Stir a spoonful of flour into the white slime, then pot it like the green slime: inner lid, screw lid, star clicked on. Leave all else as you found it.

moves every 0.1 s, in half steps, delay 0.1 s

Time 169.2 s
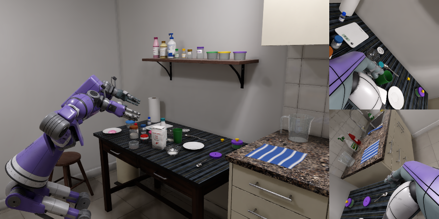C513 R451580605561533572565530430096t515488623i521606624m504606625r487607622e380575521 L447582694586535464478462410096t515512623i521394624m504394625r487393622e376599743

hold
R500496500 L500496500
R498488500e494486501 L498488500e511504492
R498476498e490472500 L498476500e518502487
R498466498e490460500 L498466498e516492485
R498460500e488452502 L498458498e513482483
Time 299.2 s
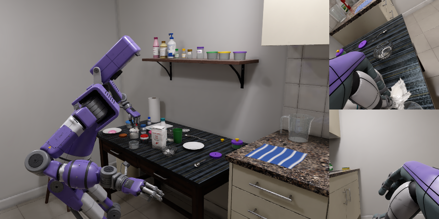C513 R489635478582558497534448422035t515522624i524572625m506572625r490540566e368609503 L440633702501600500414500551000t514464625i517451625m506455563r490457555e354594690

L487500508500506500500
L496500503
hold
L502500500500500502500
hold
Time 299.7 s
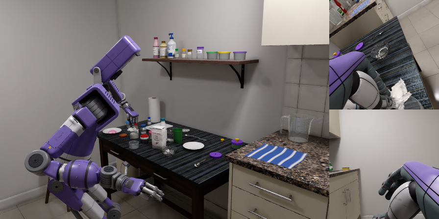C513 R489635478582558497534448422035t515522624i524572625m506572625r490540566e368609503 L437632703501600500416500554000t514464625i517451625m506455563r490457555e353594689

L500500500
L500502500
L500516500
L500530502
L500538502
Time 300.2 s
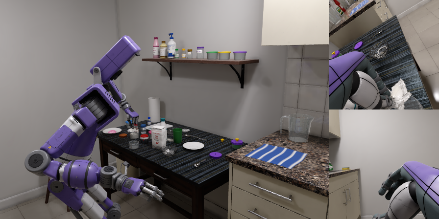C513 R489635478582558497534448422035t515522624i524572625m506572625r490540566e368609503 L438635703500600500416500555000t514464625i517451625m506455563r490457555e353594689

L500538502
L500536500
L500538500
L500538500
L500538500
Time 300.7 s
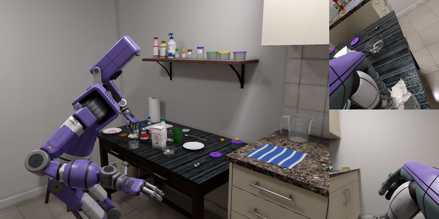C513 R489635478582558497534448422035t515522624i524572625m506572625r490540566e368609503 L438645704500600500416500555000t514464625i517451625m506455563r490457555e354597688

L500536500
L500536500
L500538500
L500538500
L500538500
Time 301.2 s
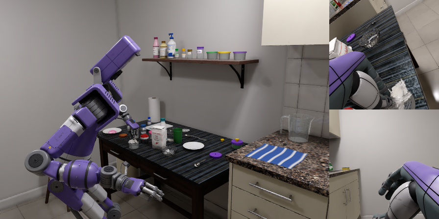C513 R489635478582558497534448422035t515522624i524572625m506572625r490540566e368609503 L438656704500600500416500555000t514464625i517451625m506455563r490457555e355600687

L500538500
L500534500
L500530500
L500518500
hold
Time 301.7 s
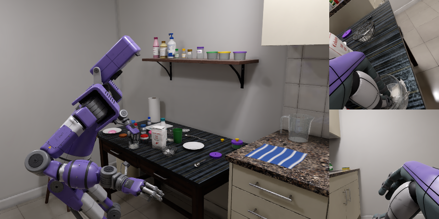C513 R489635478582558497534448422035t515522624i524572625m506572625r490540566e368609503 L438665704500600500416500555000t514464625i517451625m506455563r490457555e356603686

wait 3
Lt502488496i502509496m500500501r500501502
Lt501497498i500498499m500501505r500501505
Lt501505499i498487500m500500506r500504507
Lt501506500i498485500m500502508r500501507
Lt501508500i498486500r500501505
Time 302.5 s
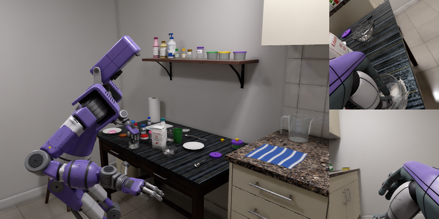C513 R489635478582558497534448422035t515522624i524572625m506572625r490540566e368609503 L438665704500600500416500554000t515465624i516445625m506456568r490460561e356604685

Lt500504501i499494501m500501504r500500504
Lt500505501i499494501
Lm500499501
Lt500506501i499494501m500499501
L500500500t499507501
Lt499508501i498492501
Lt499508501i498492501
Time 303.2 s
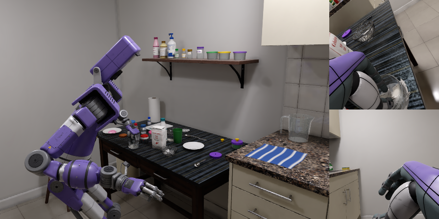C513 R489635478582558497534448422035t515522624i524572625m506572625r490540566e368609503 L438665704500600500416500554005t516467624i516439625m507457574r490460566e356604686

Lt499508501
Lt499508501
L500492500i498492502
L500478500t499509501
L500466500
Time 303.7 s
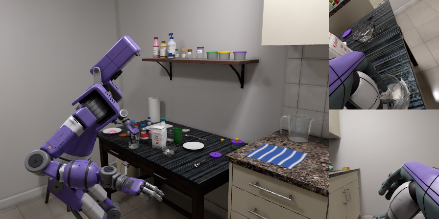C513 R489635478582558497534448422035t515522624i524572625m506572625r490540566e368609503 L438664703500600500416499554009t515470624i515436625m507456574r490460566e356603686

L500458500t500501500i500500499
L500460500t501496500i501504499
L500464500t501494500i501505499
L500476500
hold
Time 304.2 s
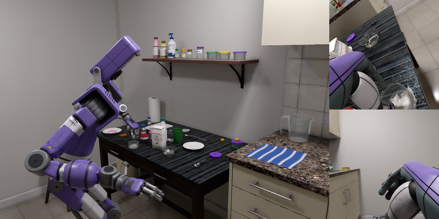C513 R489635478582558497534448422035t515522624i524572625m506572625r490540566e368609503 L438654704500600500416500554013t515473625i515434626m507456574r490460566e354600687

hold
L500500500
hold
Lt500502500i500497501m500500502
Lt500512501i500485502m499498515
Lt500527501i504471501m498482537
Lt500535499i504467498m498456546
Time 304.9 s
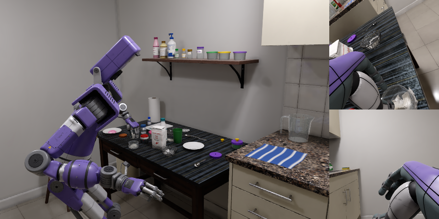C513 R489635478582558497534448422035t515522624i524572625m506572625r490540566e368609503 L438652703500600500416500554016t515474625i515430627m506457579r490460566e354600687

Lt500530497i507474497m500446533
Li506486497m502455513
Li504495499m502476501
hold
Lt500499500i500501500m500501500
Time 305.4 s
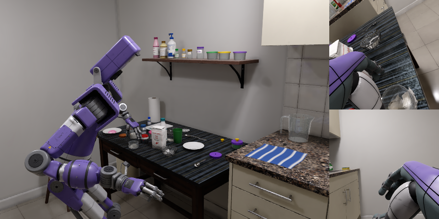C513 R489635478582558497534448422035t515522624i524572625m506572625r490540566e368609503 L438652703500600500416500554096t515512623i523394624m506397625r490460566e354600687

L509498515500496500500t500494501i500506501m500509500
L523496537500488500500t500491501i500508501m500511500
L539496560500476500500t500492501i500507501m500505500
L550494577500468500500t500494500i500505500m500503500
L555492586500464500500t500495501i500502500m500503500r500500499
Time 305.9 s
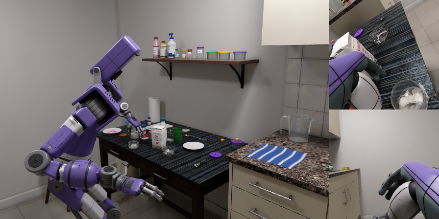C513 R489635478582558497534448422035t515522624i524572625m506572625r490540566e368609503 L442652711500600500411500546086t515504624i524402625m506404625r490460566e358600691

L558490589500462500500t500499500i501500500m500501500
L560490589502458500500i500501500
L564488590502452500500
L565488582502448500500r500500501
L566486576502444500500e551474536
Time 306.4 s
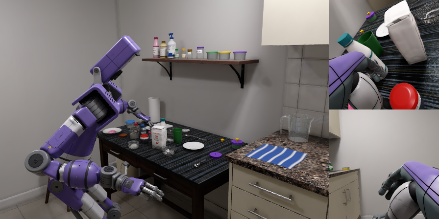C513 R489635478582558497534448422035t515522624i524572625m506572625r490540566e368609503 L459649735499600499400499509081t515501624i524405625m506405625r490460566e373598702

L564486564502440498500
L559486549502438498500
L552486530502440500500
L543486513502442500500
L533488502502452500500
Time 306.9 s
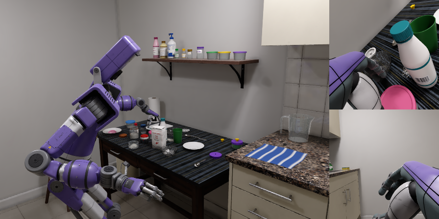C513 R489635478582558497534448422035t515522624i524572625m506572625r490540566e368609503 L475646750500600499410499456081t515501624i523406625m506405625r490460566e386592710

L522492500502466498500
L512496498502482498500
L504500497500492500500
hold
L500500500
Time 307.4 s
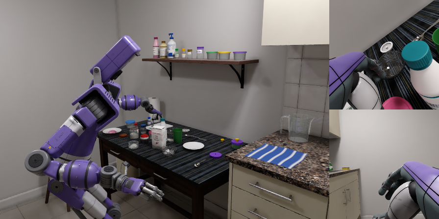C513 R489635478582558497534448422035t515522624i524572625m506572625r490540566e368609503 L480644750500600500426500433081t515501624i523406625m506405625r490460566e390591711

hold
B502502500
B505507500
B510514500
B515520500
B519525500
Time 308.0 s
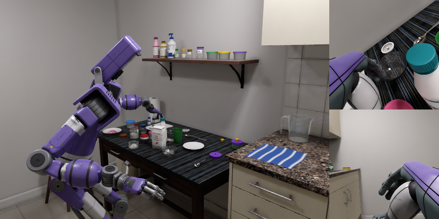C513 R491635480582558497534448422035t515522624i524572625m506572625r490540566e369609506 L482643753500600500426500433081t515501624i523406625m506405625r490460566e392591714

B522528500
B525532500
B527534500
B527535500
B527535500
